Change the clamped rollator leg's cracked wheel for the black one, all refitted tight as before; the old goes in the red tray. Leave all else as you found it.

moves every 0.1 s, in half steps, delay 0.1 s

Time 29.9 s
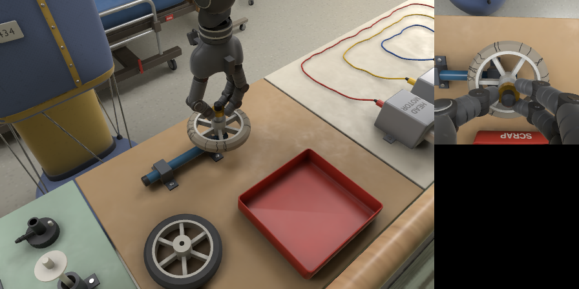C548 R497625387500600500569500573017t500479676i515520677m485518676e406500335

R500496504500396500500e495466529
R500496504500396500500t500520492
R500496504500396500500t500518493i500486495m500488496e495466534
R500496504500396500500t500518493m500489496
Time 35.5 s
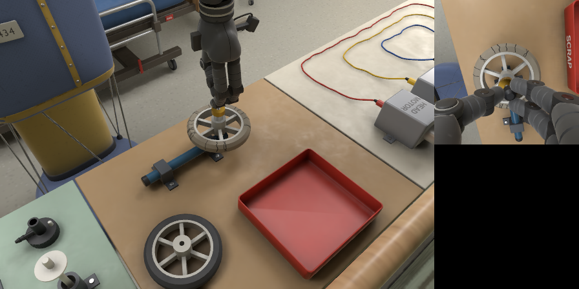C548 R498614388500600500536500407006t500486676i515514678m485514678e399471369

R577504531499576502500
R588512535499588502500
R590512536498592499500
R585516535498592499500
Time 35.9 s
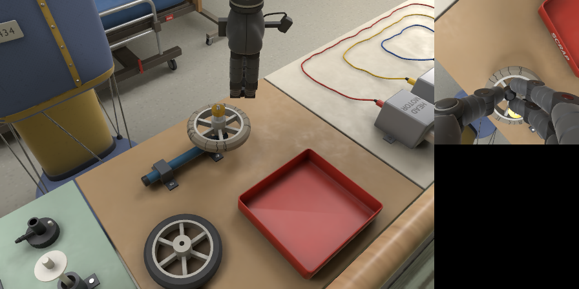C548 R515614394499600501481500402006t500486676i515514678m485514678e413483369

R578522533498592499500
R567528528498588499500
R554534523498582499500e561586484
R542544519498582499500e559592475
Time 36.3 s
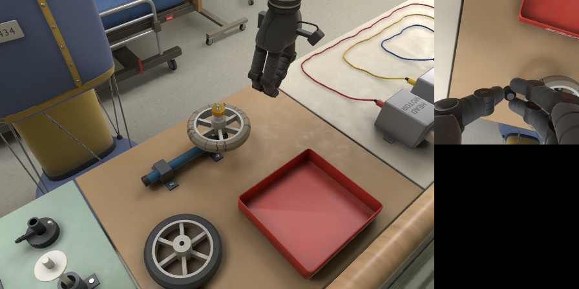C548 R530620400499600500425499434006t500486676i515514678m485514678e427499369

R536556513498588499500
R527568513498590499500
R518580510498592499500
R509580505498584499500
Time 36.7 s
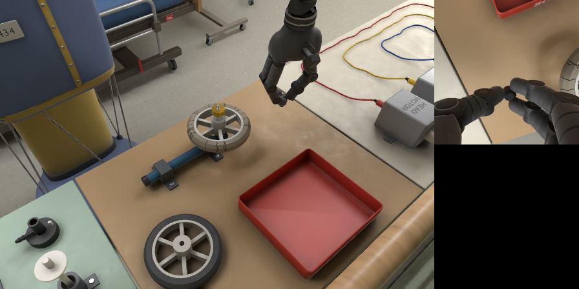C548 R538633403499600500400499491006t500486676i515514678m485514678e438517364

R502572501498572499500
R497554501498550499500
R497536501499524497500
R497524501501508498500
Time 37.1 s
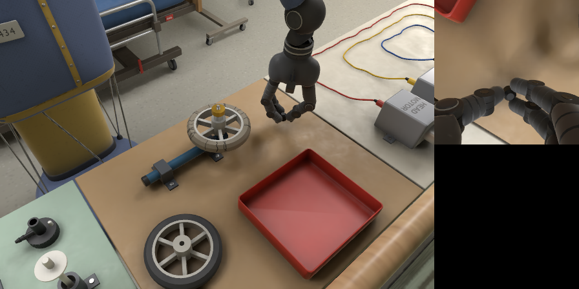C548 R538647404499600500407499536006t500486676i515514678m485514678e441529360

R497520501
R497516501
hold
hold
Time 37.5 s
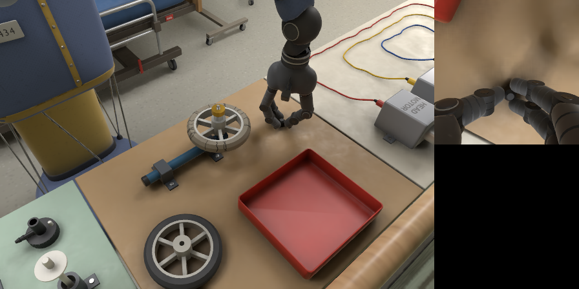C548 R538650404500600500407500537005t500486676i515514678m485514678e442532359

hold
R499500502t500504499i500497499
Rt500501500i500499500m500499500
Rt500499500i500501500m500501500
R497500501t500497500i500502500m500502500
Rt500496500i500503500m500503500
Rt500495500i500505500m500505500
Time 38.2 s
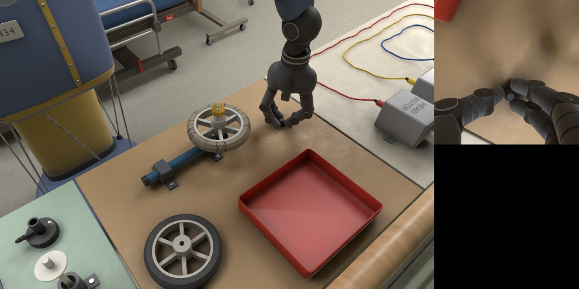C548 R538650404500600500407500537008t500485676i515515678m485515678e442532359

Rt500491500i500508500m500508500
Rt500490501i500509501m500509501
Rt500491501i500508501m500507501
Ri500506501m500506501
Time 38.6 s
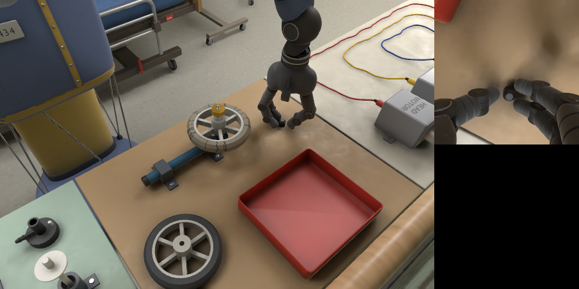C548 R538650404500600500407500537024t500476676i515522678m485523678e442532359

Rt500496501i500503501m500503501
Rt500503500i500498500m500498500
Rt500507499i500495499m500495499
hold
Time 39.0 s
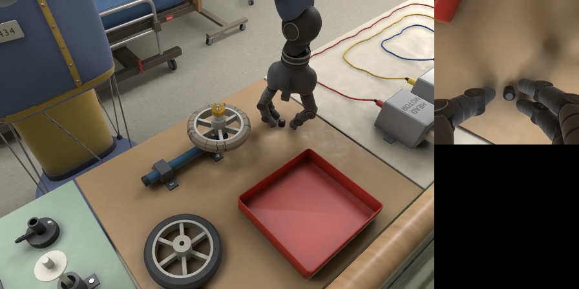C548 R538650404500600500407500537025t500476676i515523678m485523678e442532359

Ri500496499m500496499
R497496501500502500500t500503499m500497499
R497480501500516500500t500499500i500501500m500501500
R499458502500536500500t500494501i500506501m500506501
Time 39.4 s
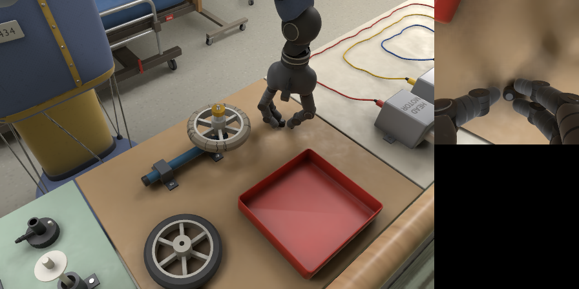C548 R538649404500600500409500541017t500480675i515519677m485519677e442531358

R499434502499558502500t500490501i500509501m500509501e494484503
R497416501499576502500t500492501e489458517
R496410500500586500500e481444517
R489410499500588500500e480444512
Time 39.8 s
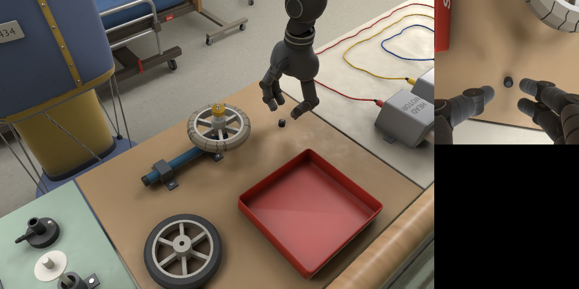C548 R538634403500600500441500580035t500471676i515528678m485528678e438523360

R481422494500588500500e480464496
R475432491500586500500e475464491
R464444487500588500500e471472477
R454446484499588502500e470482463
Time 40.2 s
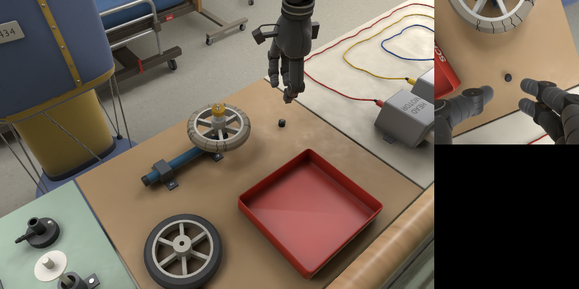C548 R533619401501600500500500600036t500470676i515528678m485528678e432514357

R444460481501586503500e471500445
R439470478502584501500e464498441
R434480475502582501500e455484445
R428484474501578503500e453488445
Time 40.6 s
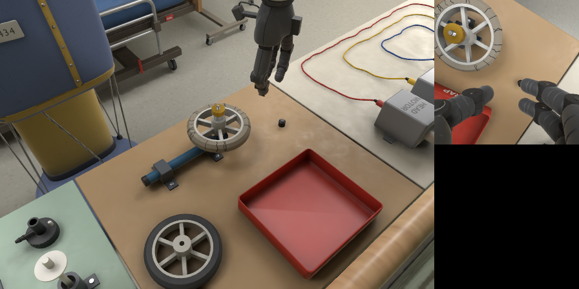C548 R521613397501600500558500582036t500470676i515528678m485528678e424512346

R423488474501578503500e453502436
R421494473499580502500e447496439
R424494472499580502500e441476454
R431496476501574503500e439456474
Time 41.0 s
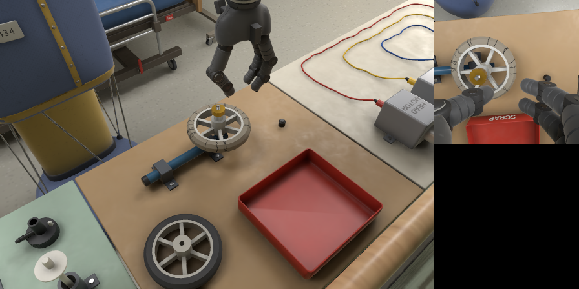C548 R505611390501600499593500537036t500470676i515528678m485528678e412509334

R445506484502568501500e448450490
R465520490502560501500e467460502
R481532494499550502500e490492497
R494540499501532503500e508520490
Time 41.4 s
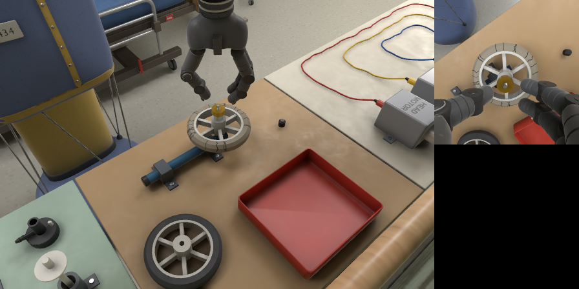C548 R497615387500600500600500494036t500470676i515528678m485528678e404501332

R499540502500516500500e514528487
R501536503e513526489
R500528504500500500500t500504500i500495500m500496500e511520492
R500514504
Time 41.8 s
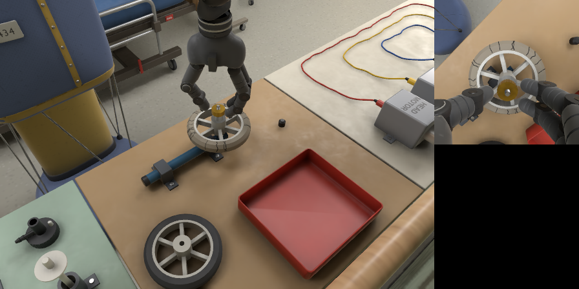C548 R496623387500600500599500486034t500471676i515527678m485528678e407506331

Rt500504500m500496500
R499498502t500504500i500495500m500496500
Rt500504500m500496500
Rt500501500i500499500m500499500
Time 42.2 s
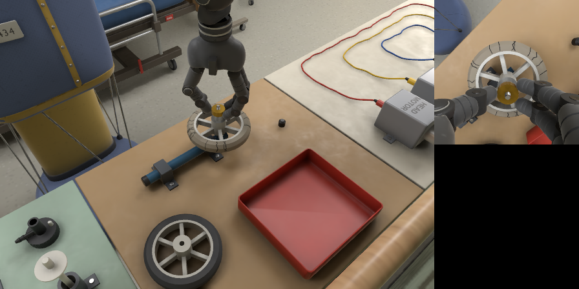C548 R496624387500600500599500487024t500476676i515522678m485522678e407506330

Rt500504499i500498499m500498499
Rt500508497i500494498m500495498
Rt500507497i500495498m500496498
Rt500507497i500494498m500496499
R501498503t500507498
hold
Rt500508498
R501498503500494500500i500494498m500497499
R501498503500476500500t500509497i500493498m500496499
R501498503500454500500t500510497i500492498m500495499
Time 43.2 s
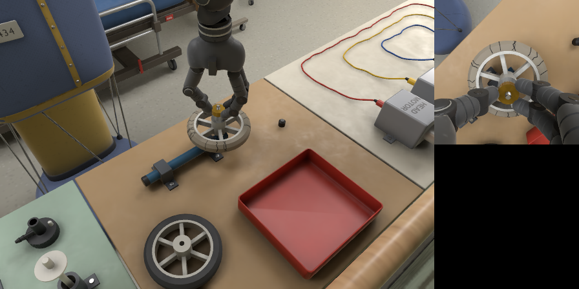C548 R496624387500600500600500490020t500478676i515521677m485519677e406506331

R501498503500428500500e498478517
R501498503500408500500
R501498503500398500500t500510496e495466527
R501498503500396500500m500495498
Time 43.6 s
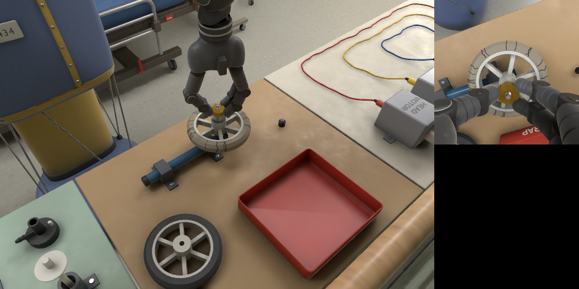C548 R496624387500600500590500544019t500478676i515520678m485519677e405500335

R501498503501396498500e494468528
R501498503501398498500
R501498503500396500500e494468531
R501498503500396500500
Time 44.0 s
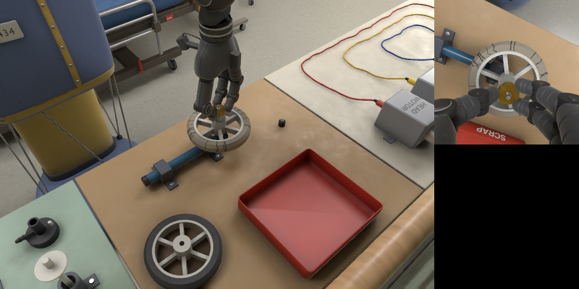C548 R497624387500600500536500593019t500479676i515520678m485519677e404492341

R500496504500396500500e496468537
R500496504500394500500
R498496504500392500500e496466541
R498498504501392498500
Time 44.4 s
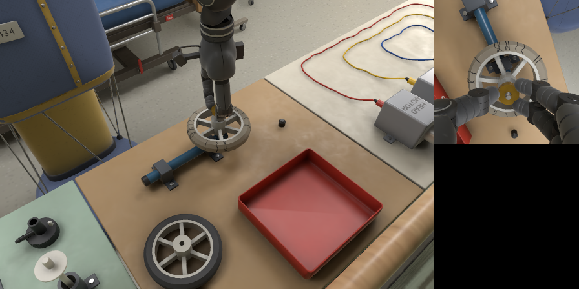C548 R497624387499600500461500592019t500478676i515520678m485519677e403485350

R498496504501392498500e497468544
R498496504500392500500
R498496504500392500500e500470550
R497496501501392498500
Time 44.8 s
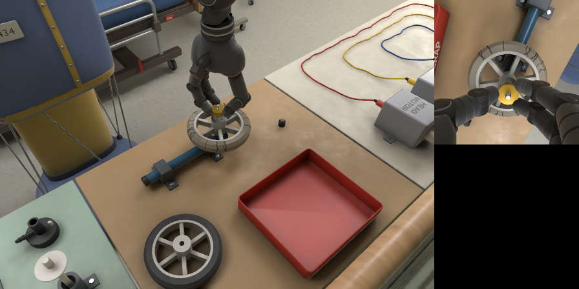C548 R497624387499600500407499538019t500478676i515520678m485519677e402478360

R497496501501392498500e498474549
R497496501500392500500
R497496501498392499500
R497496501501392498500e501478553
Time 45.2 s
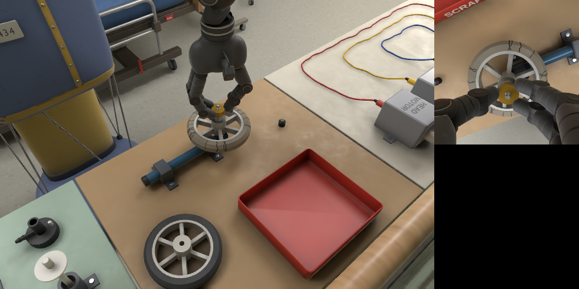C548 R497624388499600500408499461019t500478676i515520678m485519677e402473371

R497496501501392498500
R497496501500400500500
R500496500500406500500e502498517
R500496500501412498500
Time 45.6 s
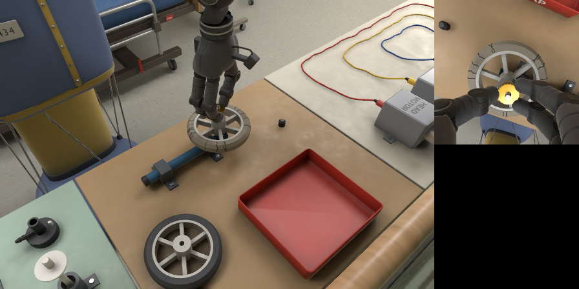C548 R497624388499600500459500409019t500478676i515520678m485519677e402469380

R498498499501414498500e501502494
R499496502500414500500e503502495
R500496500500426500500e501506485
R500496500500444500500e501508478
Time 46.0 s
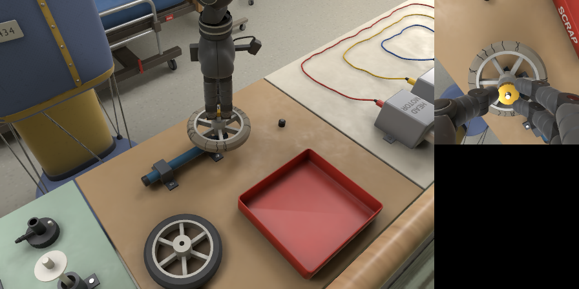C548 R497624388500600500521500402019t500478676i515520678m485519677e401469380

R499496502500464500500e501510473
R500494500498480499500e501508478
hold
R501494503500498500500
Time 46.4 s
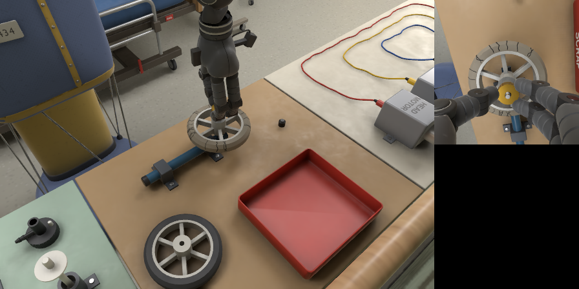C548 R496623388500600500543500410019t500478676i515520678m485519677e401470376

hold
hold
R499496502
R501480503e493502480
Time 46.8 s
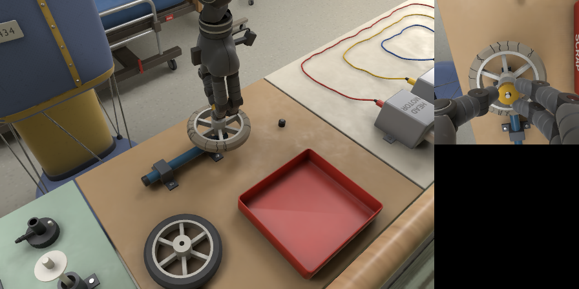C548 R496623388500600500543500410019t500478676i515520678m485519677e401470376

R501460503e484502466
R504450505500504500500e484504462
R514452512500510500500e494508469
R530470528500522500500e518520487
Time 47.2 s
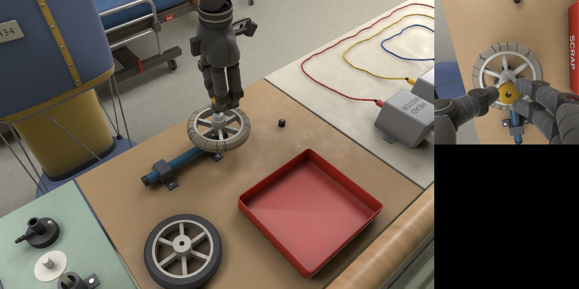C548 R497615388500600500541500409019t500478676i515520678m485519677e398471369

R549490543499534502500e543530505
R569506558499546502500
R582514568498556499500
R584520571498564499500
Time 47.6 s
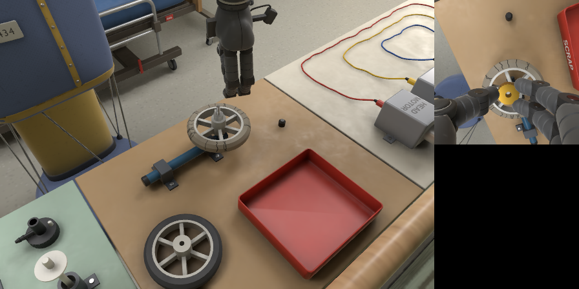C548 R509614397499600500515501401019t500478676i515520678m485519677e409478372

R582528568498566499500e590584502
R568542555500566500500e589606471
R552556542501564498500e580614462
R539570533498564499500e572616464
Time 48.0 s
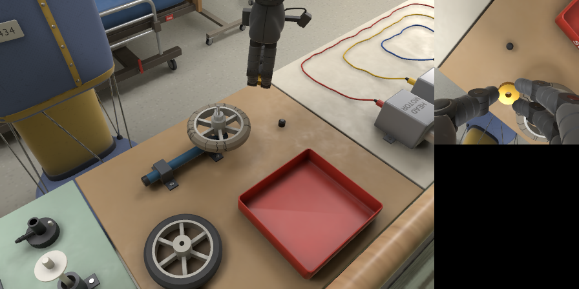C548 R525621410499600500468500405019t500478676i515520678m485519677e427498369

R525586525498566499500e564608471
R514594517498560499500
R505584507498550499500
R499562502499534497500
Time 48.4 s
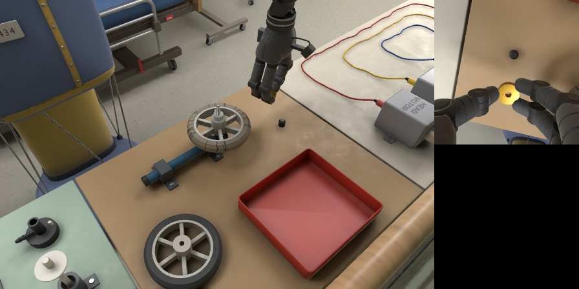C548 R530640415499600500430499429019t500478676i515520678m485519677e438517365

R497542501499518497500
R497526501
R497520501500502500500
R497516501t500505498i500495498m500497499
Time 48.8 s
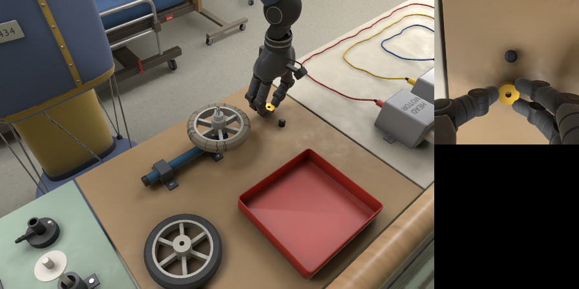C548 R530649415500600500422500438019t500478676i515520678m485519677e440523363

Rt500501500i500499500m500499500
Rt500499500i500501500m500501500
Rt500498500i500503500m500503500
Rt500497500i500504500m500504500
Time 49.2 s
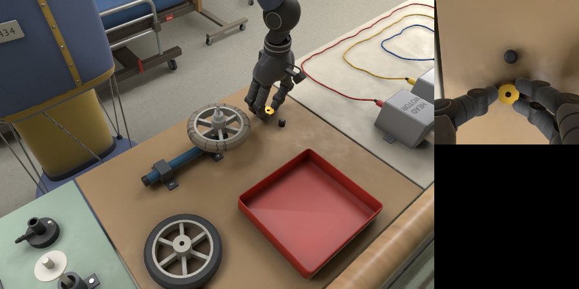C548 R530650415500600500421500438022t500477676i515521678m485520677e440523362

Rt500495500i500507500m500506500
Rt500494500i500506500m500505501
Ri500505500m500504501
Rt500498500i500502500m500503501
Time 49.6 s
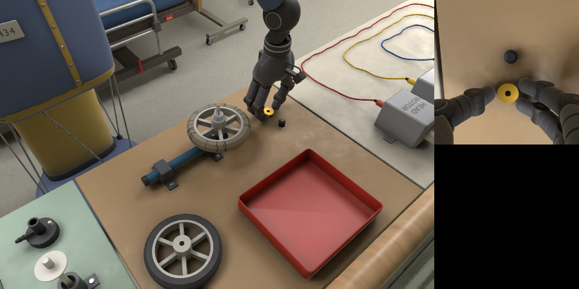C548 R530650415500600500421500438033t500471676i515527678m485526677e440523362

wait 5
R498498499
hold
hold
R497498501
Rm500501500
R497496501t500502500i500497500m500498500
R499480502i500499500
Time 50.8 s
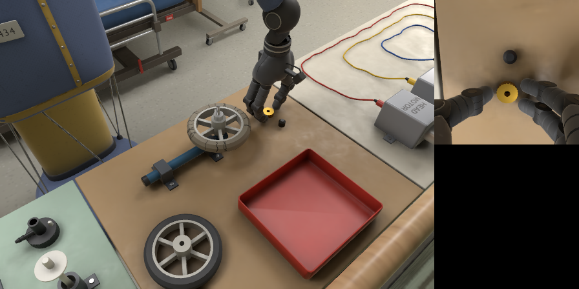C548 R530650414500600500421500438035t500470676i515528678m485528678e440523362

R499458502t500504499i500497499m500496499
R497428501t500507498i500495498m500494498
R496406500t500499500i500500501m500500501
R490392492t500501500i500499500m500499500
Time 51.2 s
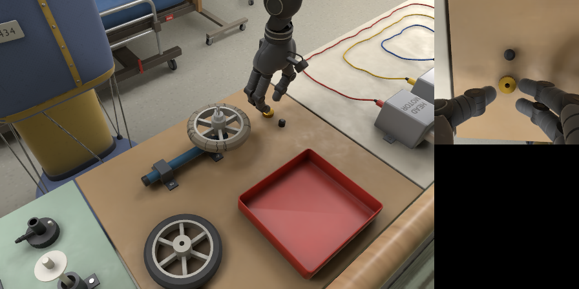C548 R529637414500600500421500438026t500475675i515524677m485523677e436516363

R483388486t500498501i500502501m500502501
R462398470t500502500i500499500m500498500
R443416458t500499501i500500501m500502500
R425440441
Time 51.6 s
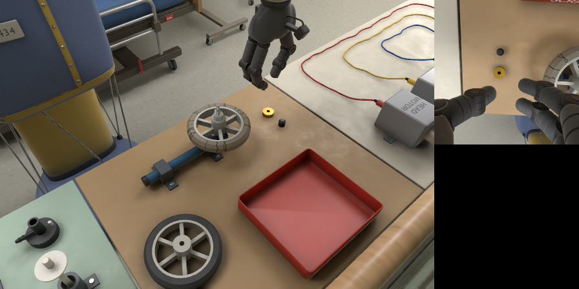C548 R522617409500600500421500438028t500475676i515525678m485524678e425503359

R416462433m500502500
R413478430e425474425
R414488432e427478430
R426498444
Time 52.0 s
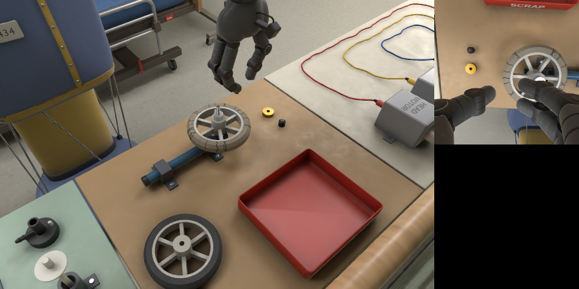C548 R505611394501600500421501438030t500473676i515525678m485526678e409496343

R443510458
R468534476
R485554490
R496558498
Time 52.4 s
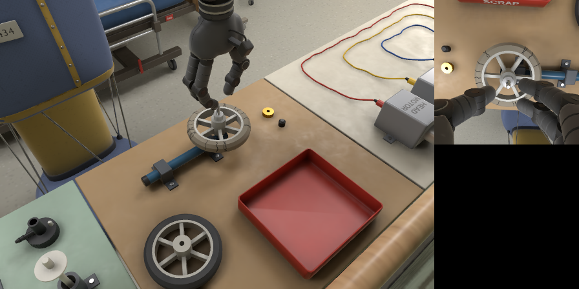C548 R497618387500600500421500438030t500473676i515525678m485526678e404499335

R499548502
R501538503
R501530503
R501518503
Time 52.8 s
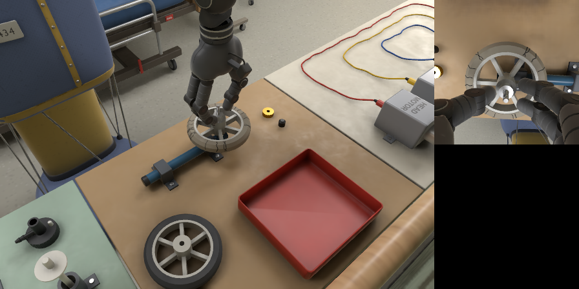C548 R497627387500600500421500438030t500473676i515525678m485526678e407504333

R499506502
hold
Rt500503500i500496499m500498500
Rt500504500i500494499m500496500
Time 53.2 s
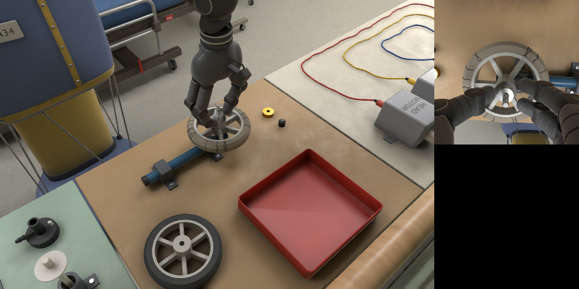C548 R497628387500600500421500438029t500474676i515525678m485525678e407504332

Rt500505500i500495500
Rt500504500i500496500m500496500
Rt500504500i500496500m500496500
Rt500499500i500495500m500496500
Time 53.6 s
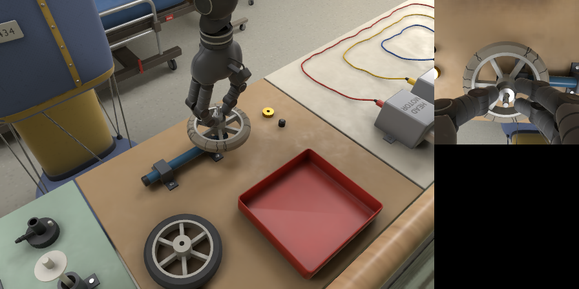C548 R497628387500600500421500438019t500478677i515519678m485520678e407504332

Rt500499500i500496500m500496500
Ri500496500m500496500
Ri500495500m500496500
Rm500496500
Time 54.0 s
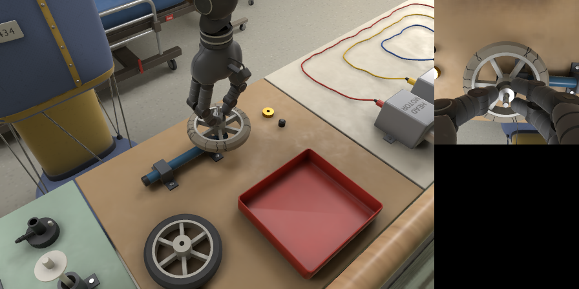C548 R497628387500600500421500438015t500477677i515514678m485516678e407504332

Ri500501500m500496500
Rt500502500i500499500m500499500
Rt500505499i500497499m500498499
Rt500505498
hold
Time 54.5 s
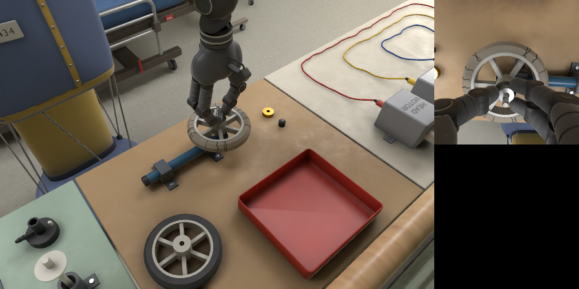C548 R497628387500600500421500438013t500479677i515513678m485515678e407504332

Ri500496498m500496498
Rt500504499i500495498
hold
Rt500505498
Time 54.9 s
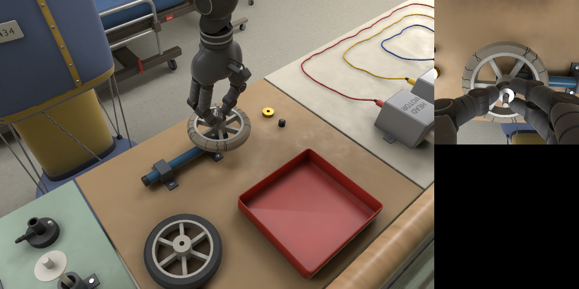C548 R497628387500600500421500438013t500479676i515513678m485515678e407504333

Rt500506498
R500498504i500495498
Rm500495498
R501498507i500494498
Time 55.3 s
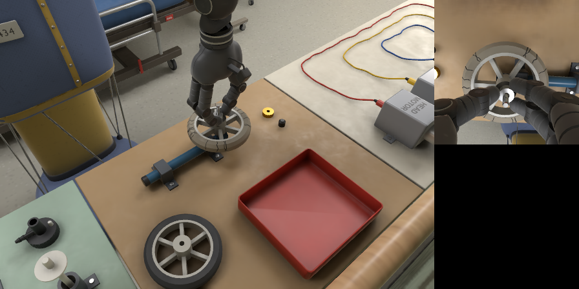C548 R497628387500600500421500438013t500479676i515513678m485515678e407504333

Rt500507498
Ri500493498m500494498
Ri500493497
hold
R502492505
R502474505
R500452504
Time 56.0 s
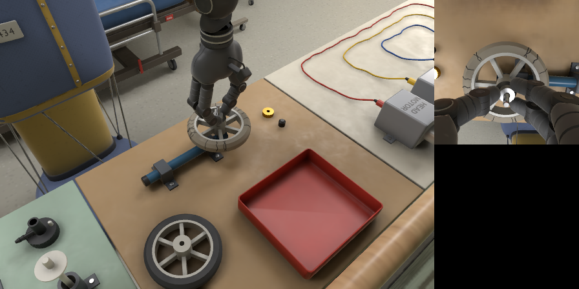C548 R497627387500600500421500438011t500480676i515512678m485515678e407503333

R498436504t500504499i500498500m500495499
R502436508e485468519
R510450519t500505498m500495498e497474526
R524472536
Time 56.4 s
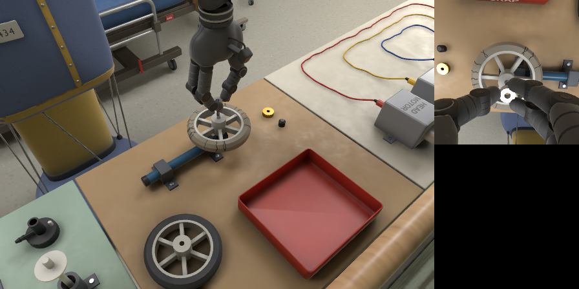C548 R497615388500600500421500438010t500480676i515511678m485515678e404497337

R537492557
R548506574
R555512587
R557516591
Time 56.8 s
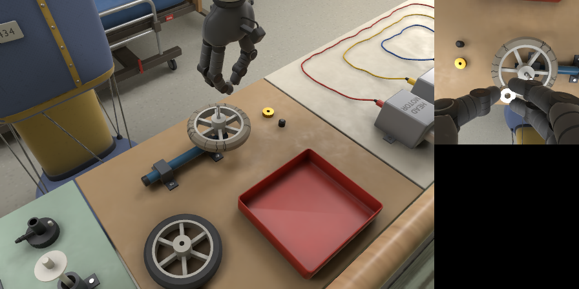C548 R505614401499600500421499438010t500481676i515511678m485515678e415498348

R558524593
R555540587
R546560575t500506498i500497499m500494498
R535580556i500496499m500493498e556554535
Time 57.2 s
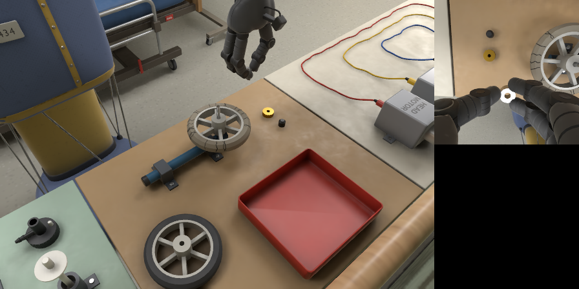C548 R517621419499600500421499438010t500481676i515511678m485515678e429506362

R520594534e546556516
R508594518t500507498
R501582507
R498560499
